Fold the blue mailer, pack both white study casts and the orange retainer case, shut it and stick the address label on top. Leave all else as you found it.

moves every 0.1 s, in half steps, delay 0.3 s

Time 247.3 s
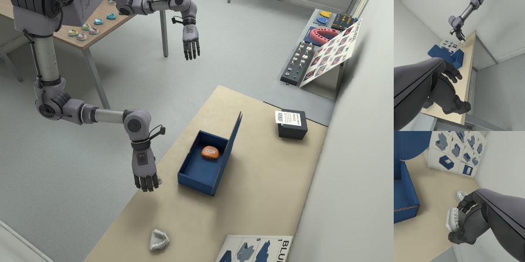C552 R464709355500600500526500403056t515511625i524581625m505584625r486586621l466578609e378663401 L493692520513596475503525597059t515491624i524417625m505416625r486416622l464415609e413656573

R581498541502462499500
R579500542502462499500
R579500544499462498500
R579500544499462498500
R581502543501462497500
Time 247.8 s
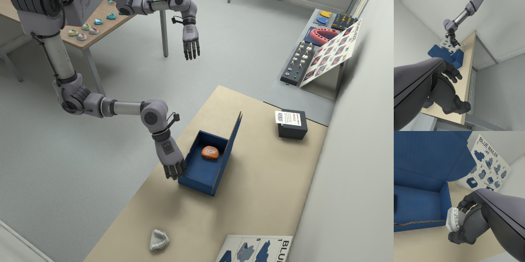C552 R483707365500600500554500416056t515511625i524581625m505584625r486586621l466578609e393666411 L493692520513596475503525597059t515491624i524417625m505416625r486416622l464415609e413656573

R581502541502462499500
R578500540500464500500
R569500537499468498500
R546500525499478498500
R521500512
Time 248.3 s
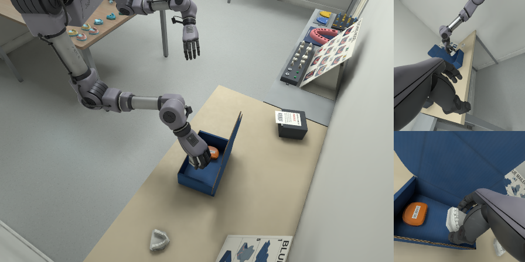C552 R506707378500600500582500442056t515511625i524581625m505584625r486586621l466578609e409665416 L493692520513596475503525597059t515491624i524417625m505416625r486416622l464415609e413656573

R505500503502496499500
hold
hold
hold
R499538498
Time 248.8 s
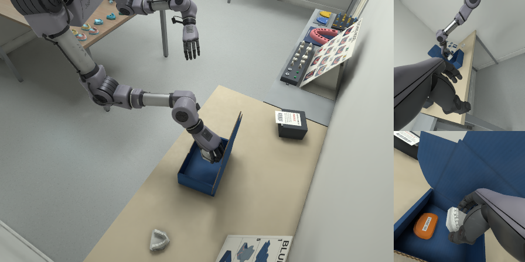C552 R516708383500600500590500456056t515511625i524581625m505584625r486586621l466578609e417663418 L493692520513596475503525597059t515491624i524417625m505416625r486416622l464415609e413656573

R499574496498502501500
R497594497
R499586498
R499572498500500500500
R500550500
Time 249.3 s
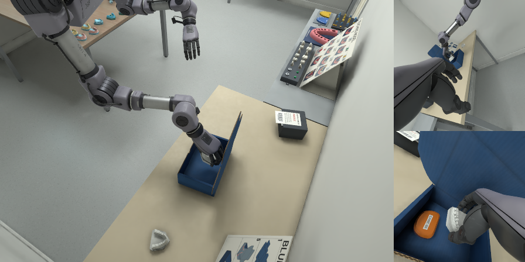C552 R516715383500600500590500457056t515511625i524581625m505584625r486586621l466578609e417663417 L493692520513596475503525597059t515491624i524417625m505416625r486416622l464415609e413656573

R501528504
R502514508t501513498i500494499m500495499r500497500
Rt500504500i500498500m500498500r500499500
Rt500499500i500501500m500501500r500501500
Rl500501500
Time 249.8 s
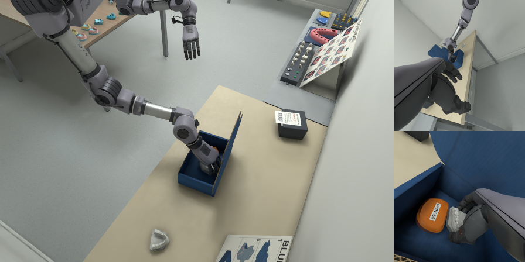C552 R516731383500600500590500456056t515511625i524581625m505584625r486586621l466578609e419662417 L493692520513596475503525597059t515491624i524417625m505416625r486416622l464415609e413656573

R500498500i500501500m500501500r500501500l500502500
Rt500499500i500502500m500501500r500502500
Rt500497500i500503500m500503500r500504500l499504500
Rt500495500i501506500m500505500r500505500l499504500
Rm500504500r500503500l499506501
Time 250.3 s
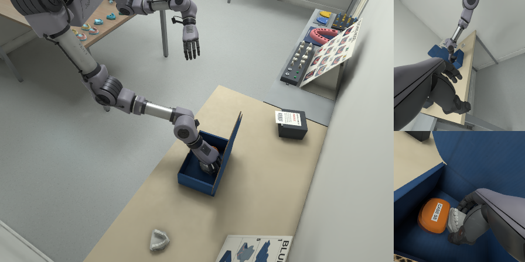C552 R516731383500600500590500456059t515509625i524582625m505585625r486587621l465578609e420662417 L493692520513596475503525597059t515491624i524417625m505416625r486416622l464415609e413656573

Rt500498500m500501500r500499500
hold
Rr500497500l499503499
hold
Rr500499500
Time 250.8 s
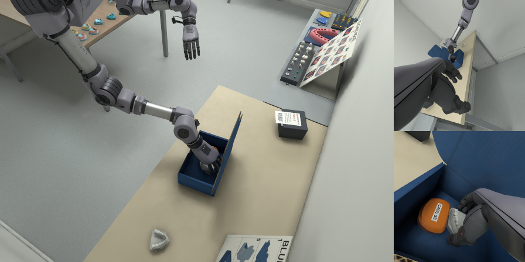C552 R516731383500600500590500456069t515505625i524588625m505589625r485591622l464586610e419662417 L493692520513596475503525597059t515491624i524417625m505416625r486416622l464415609e413656573

hold
R500492500
R500454500
R499412498
R494396487500498500500
R484406471500496500500t500499500i500501500m500501500r500501500l499503499
R466436441501490502500
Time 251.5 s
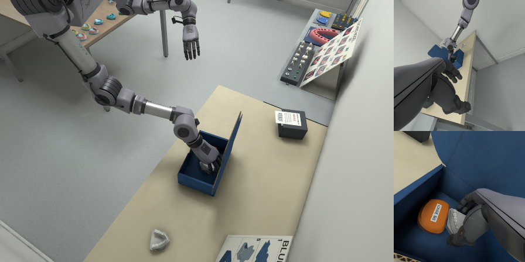C552 R516728383500600500590500456068t515505625i524588625m505589626r485589622l464587610e419663418 L493692520513596475503525597059t515491624i524417625m505416625r486416622l464415609e413656573

R450468415501486502500t500498500i500502500m500502500r500502500
R443488401501484502500i500502500m500502500r500502500l499502499
R441496401500484500500t500498500i500502500m500502500l499502499
R443498401500484500500t500498500i500502500m500502500r500502500l499503499
R440500398500484500500t500498500i500502500m500502500r500502500
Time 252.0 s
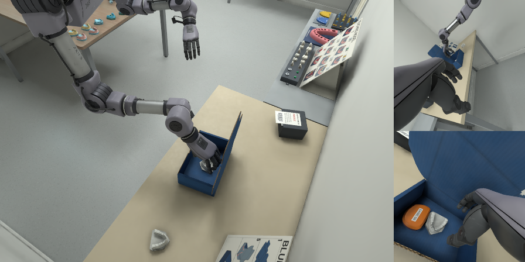C552 R510708373500600500592500462070t515504625i524589625m505589626r485590622l463589609e411664407 L493692520513596475503525597059t515491624i524417625m505416625r486416622l464415609e413656573

R442502397500486500500t500498500i500502500m500502500r500502500l499505498
R442502399500486500500t500498500i500502500m500502500r500502500
R441502401502484499500t500498500m500502500
R441502401502484499500t500498500i500502500m500502500r500502500l499504499
R440502399500484500500
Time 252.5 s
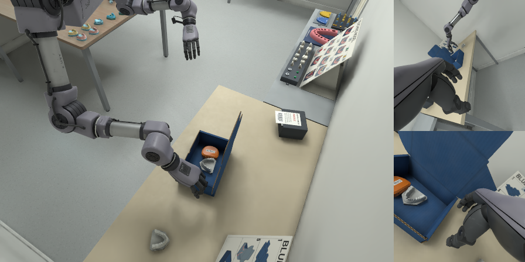C552 R495708347500600499597500475076t515501625i525592625m505592626r485593622l463591608e395656380 L493692519513596475503525597059t515491624i524417625m505416625r486416622l464415609e413656573

R443502401500486500500t500498500i500502500m500502500r500502500l499504498
R444502405500486500500
R448502412500488500500
R467500443500492500500l500499501
R485500473500496500500
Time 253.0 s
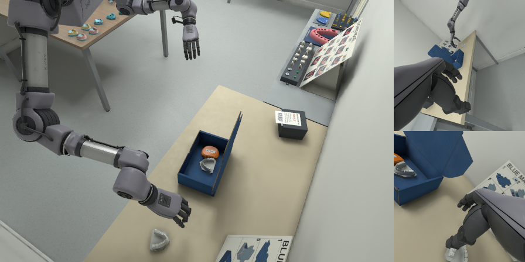C552 R480709322500600500599500489081t515499625i525595625m505595626r485595622l462594607e386641360 L493692520513596475503525597059t515491624i524417625m505416625r486416622l464415609e413656573

R496502493l500499501
Rl500501500
R500500500
hold
R500506500
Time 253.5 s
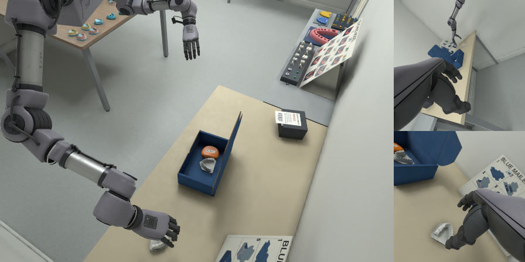C552 R473709308500600500600500496083t514497625i525596625m505596626r485596622l462594607e387634353 L493692520513596475503525597059t515491624i524417625m505416625r486416622l464415609e413656573

R497538499
R496572499
R496590501502502499500
R498586501
R500568500
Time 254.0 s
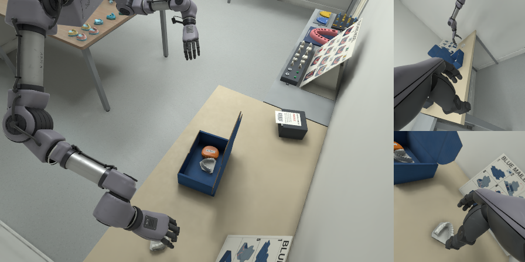C552 R472712308500600500600500496083t514497625i525596625m505596626r485596622l462595607e389635355 L493692519513596475503525597059t515491624i524417625m505416625r486416622l464415609e413656573

R500550500t500501500i500498500m500499500r500498500
R500528500t500504500i499494500m500495500r500495500l501498501
Rt500508500i499491500m500492500r501491500l501495502
Rt500510500i499490500m500490500r501490500l502492502
R500500500t500510500i499490500m500489500r501489500l502490502
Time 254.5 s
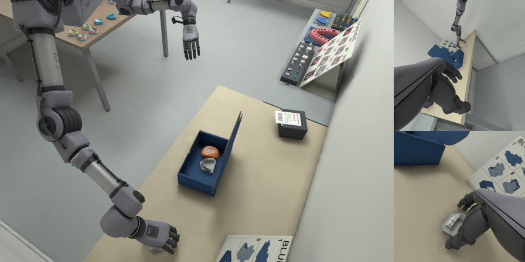C552 R472731308500600501600500495083t515498625i525595625m505596626r485596622l462595607e404642362 L493692520513596475503525597059t515491624i524417625m505416625r486416622l464415609e413656573

Rt500510500i499489500m500489500r501489500l502490501
Rt500498500i500495500m500501500r500495500l501495500
Rt500499500i500499500m500499500r500496500l501496500
Rt501506500i500499500m500498499l501496500
Rt501514499i500495499m500495499
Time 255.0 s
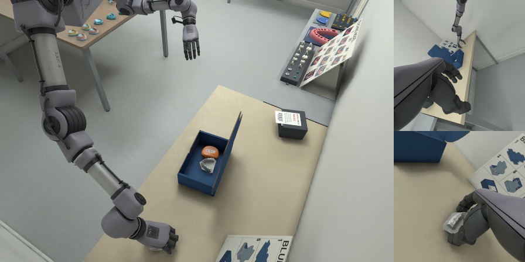C552 R472732308500600500600500495060t515507625i524580625m505585626r486581622l464583610e406642362 L493692520513596475503525597059t515491624i524417625m505416625r486416622l464415609e413656573

Rt501518499i499493499m500494499
Rm500493499
Rt500517498i499492499m500488498r500497500l501497500
hold
hold
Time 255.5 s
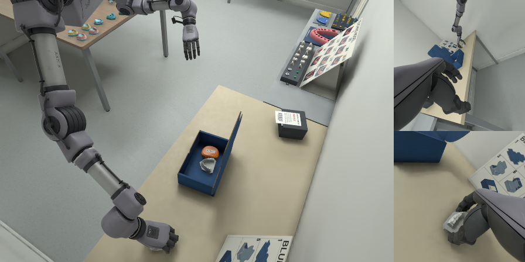C552 R472732308500600500600500495056t515510624i523576625m505586626r487577622l466577610e406642362 L493692520513596475503525597059t515491624i524417625m505416625r486416622l464415609e413656573

Rm500489499
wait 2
R499458498
R502416499
R508396512
R521404533500502500500
R537428562500506500500
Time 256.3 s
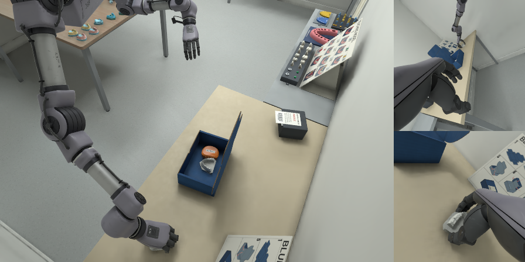C552 R472730308500600500600500494055t515510624i523574625m505585626r487575622l466574610e403642361 L494692520513596475503525597059t515491624i524417625m505416625r486416622l464415609e413656573

R547454580502508499500t500518498i500492499m500491499r500496499l500499500
R555474594502508499500
R558486595502508499500
R558492595500508500500
R558498597500508500500
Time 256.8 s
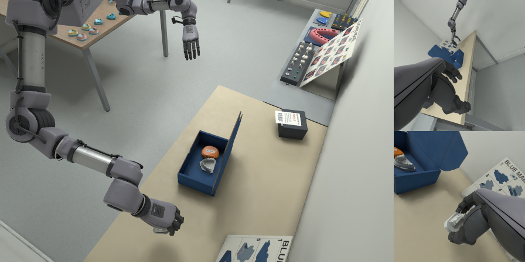C552 R478709319500600500600500491051t515511624i523573625m505582626r487576622l466574610e386639358 L493692519513596475503525597059t515491624i524417625m505416625r486416622l464415609e413656573

R558502595500508500500
R558502597500510500500
R558502595500510500500
R558502595500508500500
R554504590500508500500
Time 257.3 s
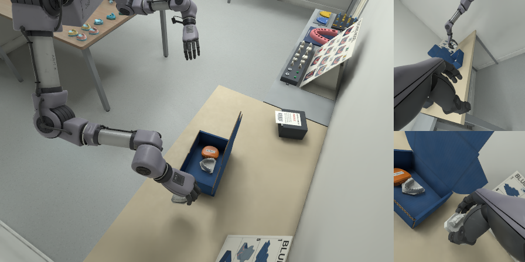C552 R491707341500600500599500485051t515511624i523573625m505581626r487576622l466573610e393653375 L493692520513596475503525597059t515491624i524417625m505416625r486416622l464415609e413656573

R550502585500508500500
R535502558
R518500530
R504500507
R501500502
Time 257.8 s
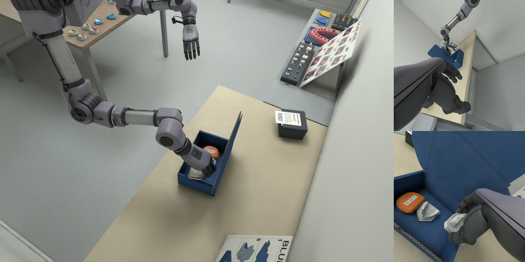C552 R507708367500600500597500476051t515511624i523573625m505581626r487576622l466573610e407662398 L493692520513596475503525597059t515491624i524417625m505416625r486416622l464415609e413656573

hold
hold
R501536496
R502574493498498501500
R503592495
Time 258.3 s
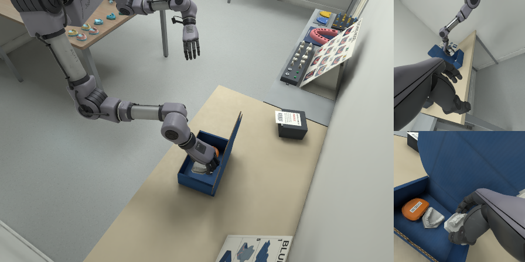C552 R509708371500600500597500475051t515511624i523573625m505581626r487576622l466573610e409663402 L493692520513596475503525597059t515491624i524417625m505416625r486416622l464415609e413656573

R501586497499498498500
R499570498
R499550498
R503528503
R504512505t500514499i500495499m500495499r500498500l500499500
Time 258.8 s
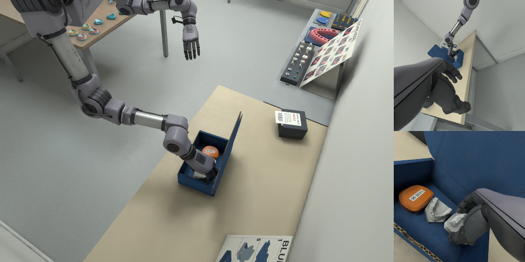C552 R510726370500600500597500477051t515511624i523573625m505581626r487576622l466573610e412663404 L493692520513596475503525597059t515491624i524417625m505416625r486416622l464415609e413656573

R500504506t500505500i500499500m500498500r500499500
Rt500500499i500501500m500501500r500501500l500501500
Rt500499500
Ri500501500m500501500r500502500l500502500
Ri500502500m500502500l500502500
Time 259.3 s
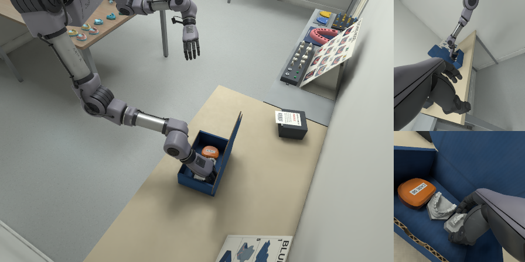C552 R510731370501600499597499477052t515510624i523573625m505581626r487576621l467573610e414662405 L493692519513596475503525597059t515491624i524417625m505416625r486416622l464415609e413656573

Rt500498500i500504500m500503500r500504501l499504500
Rt500496500i501509500m500505500r499508501l499507500
Rt500497500i501513500m500502500r499510500l499507500
Rt501500500i501512500r499508500l499505500
Rt500502500i501505500m500499499r500502500l499504500
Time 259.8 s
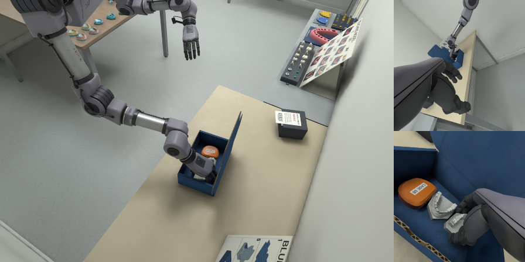C552 R510731370500600500597499477057t515508624i523576625m505584626r486579622l466577610e414662405 L493692519513596475503525597059t515491624i524417625m505416625r486416622l464415609e413656573

Rt500503500i500499500r500498500
Rt500502500i500497500
Rl500501500
hold
Ri500499500
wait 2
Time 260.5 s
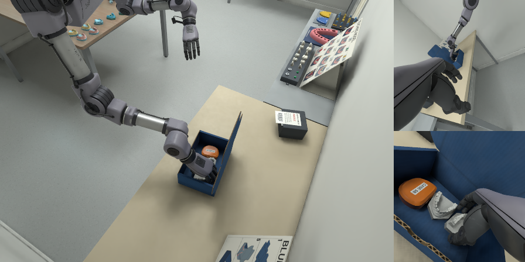C552 R510731371500600500597500477062t515508624i524585625m505585625r486585622l464586610e414662405 L493692520513596475503525597059t515491624i524417625m505416625r486416622l464415609e413656573

R502456499 L506498498493490511500t500498500i500501500m500501500r500501500l500502500
R502414499 L511496494487480519500i500502500m500502500r500502500
R502390499 L515496493485474524500t501495500m500501500l501502500
R498394501503500501500t500502500i500498500m500498500r500498500 L515498493485474524500t501488499i500506500m500503499r500503500l501502500
R492406507512498498500t500504500m500499500l500498500 L515498493483474524500t500498500i500502500m500502500
R487422513523496495500t500509500i500495500m500498500r500496500l501496500 L513496494483474524500t500494500i500504500m500504500r500502500l501503500
R480446517534494493500t500502500i500497500m500498500r500498500l500499500 L513496494485474524500t500503500i500500501m500502500
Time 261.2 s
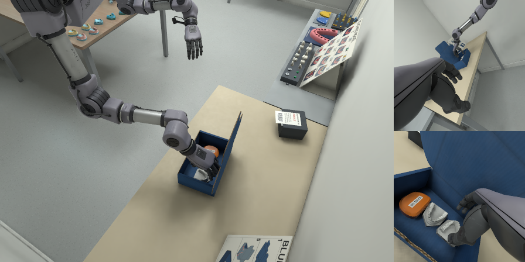C552 R510715371501600500597499477062t515508624i524585625m505585625r486585622l464586610e411663403 L495692518505595468487532594054t515487624i524418625m505418625r486418622l465418609e414655574

R479462519537494492500t500502500r500496500l501497500 L513498494485474524500t500501500i500501500r500502500
R480472521539494492500t501507499i500495500m500496500l501497500 L513498494483474524500m500501500l500501500
R480478521539494490500t500503500i500497500m500498500l500498500 L511498494483474524500t500499500i500502499m500501500l500502500
R480482521539494490500i500497500m500495500r500497500l501497500 L511498494485474524500t500498500i500502500r500502500
R478484522539494492500t500502500i500498500m500499500r500496500l501496500 L512498492485474524500t500490499i500506500m500502500r500503500l501503500
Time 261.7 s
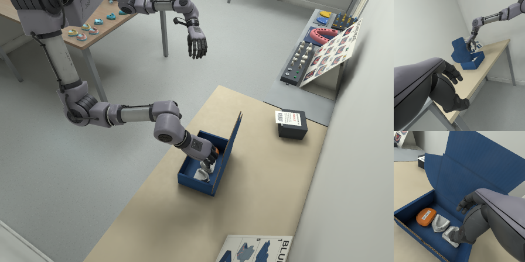C552 R507699375506597522598499480053t515514624i524581625m505583625r486581622l465582610e404661393 L498690516493589454458539582047t515484624i523422626m505421625r486421622l465421609e415655575

R480484521539494492500t500508499i500496500m500498500 L513498494485474524500t500498500i500502500m500503500
R480484521539494490500t500501500i500498500m500498500l500501500 L513498494485474524500t500494500i500503500r500503500l501503500
R480486521539494490500t500501500i500497500m500495500r500497500l500499500 L513498494485474524500t501486497i499508498m500505499
R480486521539494492500t500500501i500496500r500495500l500498500 L513498494482474523500t500500501i500501500m500502500r500503500l500502500
R480486521537496492500t500502500m500495500 L511498494484474522500t500501500i500501500
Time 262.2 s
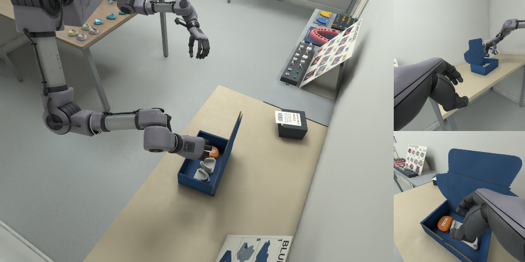C552 R502694382511584553599497485040t515522624i523575625m505579625r487576622l466576610e394656380 L501690514487579440433537564038t515478624i523426625m505424625r487424622l466424609e414655575

R480486521537496490500t500503500i500496500m500495500r500496500l501497500 L511500494485474524500t499507502m500500501r500502500l500502500
R480488521537494490500t500503500i500497500m500495500r500497500 L510500493485474524500m500502500
R483488518535494491500i500499500m500501500l501496500 L510498493485474524500t500501500m500501500r500502500l500502500
R490490514525496494500t500508498i500496499m500499499l501496500 L510496493485474524500t500499500i500499501l500502500
Rt500501500i500499500m500499500l500500499 L511498494485474524500t500493499i500502500m500501500r500503500l501503500
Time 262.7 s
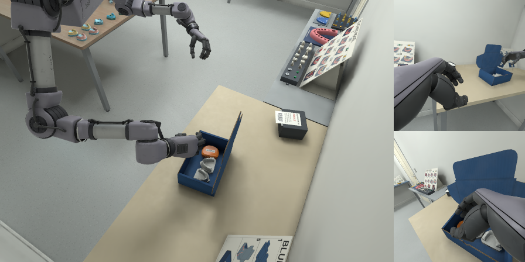C552 R496690389514562577599493488033t515523624i523570625m505571625r487570622l466574610e387651371 L504689512487566426413528541033t515476624i523429625m505427625r487428622l466427609e411656573

Rt500503500i500498500l500498499 L510500493484474522500t500499500i500501500l500501500
Rt501507499i500496500m500497500l500499500 L508500493485478519500t500498500i500502500l500501500
Rt500498500i500501500m500501500 L505500496490484514500t501491498i500506499m500503500
R500500500m500500501 L502498499496492508500t500501500i500501500
Rt499494501
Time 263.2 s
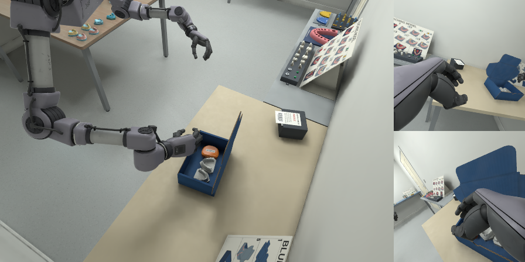C552 R495687391514550586599491489026t515527624i522567625m505569625r487569622l467571609e386649369 L507688510493553415402513517029t515474624i523430625m505429625r487431622l467430609e407658569

Rm500499500
hold
hold
B503497497
B510490488
L503500497 B520479475
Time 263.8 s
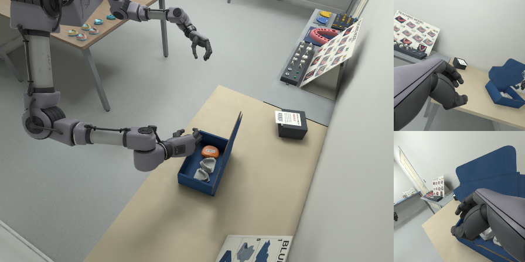C552 R495687391514550586599491489028t515525624i522568625m505568625r487569622l467570610e386649369 L508687509495550413401509511028t515474624i522431625m505431625r487431622l467430609e406659567

B530469462
B538461452
B542456447
B542455446
B540457449
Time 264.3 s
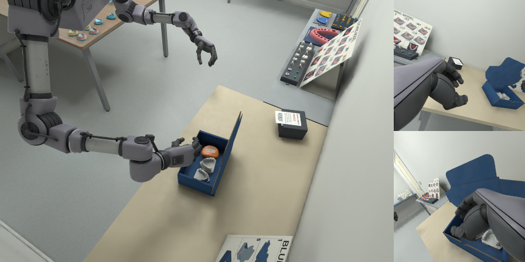C552 R495688377519550585598491483028t515525624i522568625m505568625r487569622l467570610e385649361 L515687494489550414402509517028t515475624i522431625m505431625r487431622l467430609e417659558

B535463454
B528472465
B517483478
hold
hold
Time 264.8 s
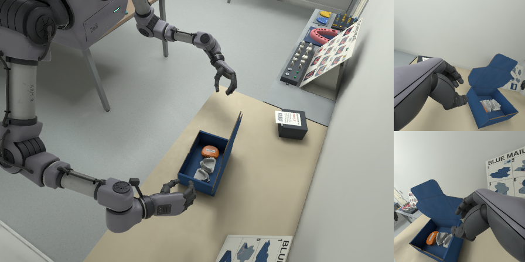C552 R491687334534550580593491466028t515525624i522568625m505568625r487569622l467570610e380649339 L532687445474550417407509535028t515475624i522431625m505431625r487431622l467430609e447659526

hold
L500500500
hold
hold
hold
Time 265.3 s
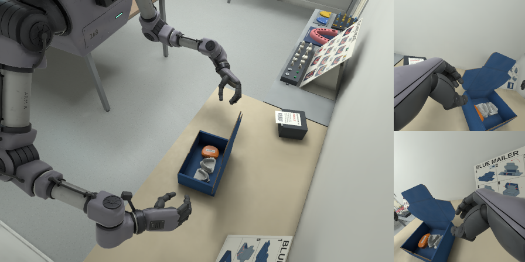C552 R489688326537550579592491462028t515525624i522568625m505568625r487569622l467570610e379649335 L534688436471550419408508538028t515475624i522431625m505431625r487431622l467430609e452659520

R504510511499502503500t500499500i500501500m500502500r500501500l500501500 L543514482493504504500t500501500m500499500
R506518525497502505500t500498500i500502500m500503500r500502500l500502500 L583528463485508507500i500499500r500499500
R510522532498502507500t500495500i500505500m500505500r500505500l499505500 L596530440481510506500t500501500
R509522533498502507500t500498500i500502500m500502500r500502500l500502500 L568528430485510505500
R504526532498502507500t500496500i500504500m500504500r500504500l499504500 L517522423491506505500
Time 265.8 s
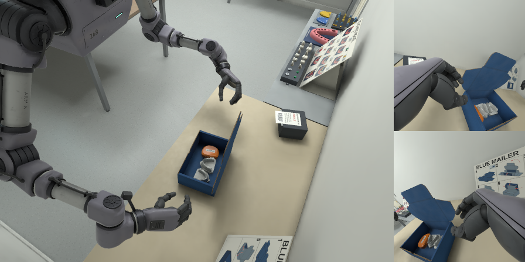C552 R489688327537550578592492462029t515525624i522569625m505569625r487569622l467570610e379649335 L536689435469548418408508539028t515475624i522431625m505431625r487431622l467430609e455659518

R506524532498502507500t500498500i500502500m500501500r500502500l500501500 L482512432
R506524532498502507500t500495500i500505500m500505500r500505500l499504500 L474506458
R507524534498504507500t500498500i500501500m500501500r500501500l500501500
R509524533498504507500t500496500i500504500m500504500r500504500l499504500
R509524533498502507500t500498500i500501500m500501500r500501500l500501500
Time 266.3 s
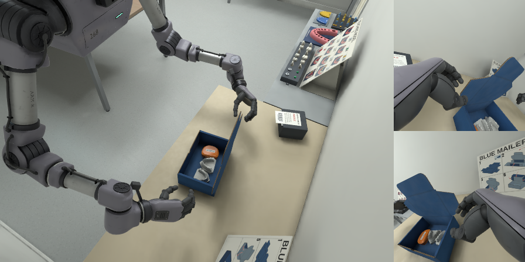C552 R491694334536553577592496460037t515521624i523573625m505573625r487573622l466574610e380655345 L549694419462537415411509544030t515476624i523430625m505430625r487430622l467430609e470662496

R506524532496502508500t500495500i500505500m500505500r500505500l499505500
R507524534496502508500t500499500i500501500m500501500r500501500l500501500
R509524533498502507500t500496500i500504500m500504500r500504500l499504500
R509524533498502507500t500499500i500501500m500501500r500501500l500501500
R509528533498502507500t500495500i500505500m500504500r500505500l499504500
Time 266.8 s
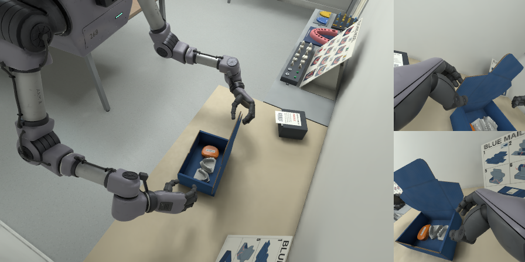C552 R493701343534557575591502458047t515516624i523578625m505578625r486578622l465578610e383661355 L547694415462538415411509544030t515476624i523430625m505430625r487430622l467430609e469663495

R507532535498502507500t500499500i500501500m500501500r500501500l500501500 L500500500
R510540532498502507500t500496500i500504500m500504500r500504500l499504500
R509548527t500494500i501506500m500506500r499506500
R505544515t500492500i501508500m500508500r499508500l499507499
R502534506
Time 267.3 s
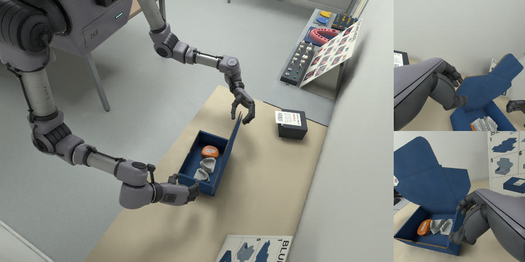C552 R494708352531560573590506456056t515511624i524582625m505582625r486583622l464583610e387664367 L547694415462538415411509544030t515476624i523430625m505430625r487430622l467430609e468663495

R498522501t498496500
Rt497498500i501506500
Ri501508500
Rt495499500i501509500
Ri501510500
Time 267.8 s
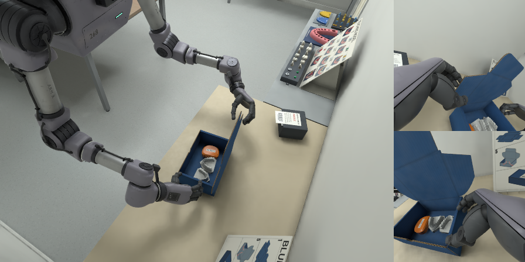C552 R497714355531561573590506456069t518503624i524584625m505590625r485590622l463590609e391665371 L547694415462537415411509544030t515476624i523430625m505430625r487430622l467430609e469663495

Rt494499500i501512500
Ri501513500 L499500504
Rt493499500i501514499 L497500505
Rt492498500i501515499
Ri502516498
Rt491498499
Rt493499499i501506499
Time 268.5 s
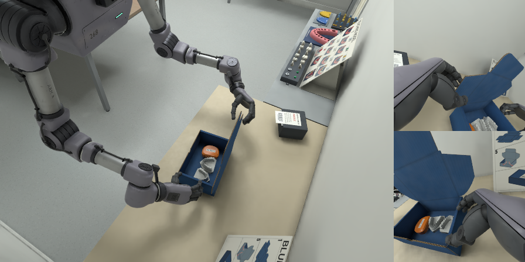C552 R496714355532560573590506456069t518504625i524585626m505590625r485591622l463590609e391665370 L547695415462537415411509544030t515476624i523430625m505430625r487430622l467430609e468663495

Rt494509500i499491501m500497500
R492516509t495517500i499484502m500495500
R492518509t496521499i499483501
R495518510t495518500
Rt494513500i499489501m500501500 L501500504
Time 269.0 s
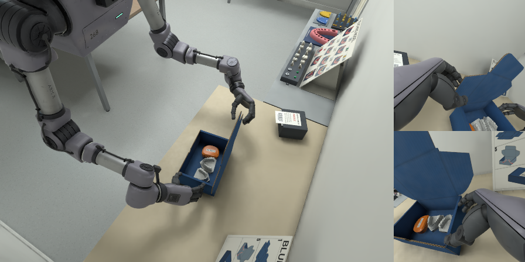C552 R497715354530561573589509456076t521503625i525598625m505590625r485591622l463590609e392665370 L547694415462537415411509544030t515476624i523430625m505430625r487430622l467430609e468663495

Rt492507500i500496500m500502500
R500514506t492492500i501507500m500505500
Rt490490499i501508499
Rt488489499
Rt486490499
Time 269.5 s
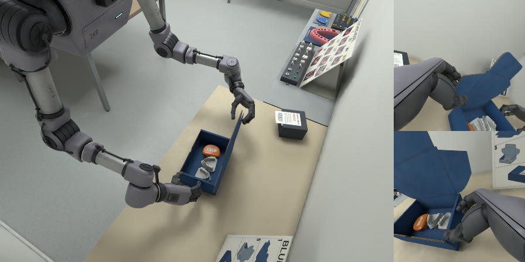C552 R496716355530561574589509456059t525511625i524583626m505586625r485591622l463590609e391665370 L547694415462537415411509544030t515476624i523430625m505430625r487430622l467430609e468663495

R492518507t485490499
R492520507t484491499
Rt482494498
Rt481498499
R490516507495500497500t480503499
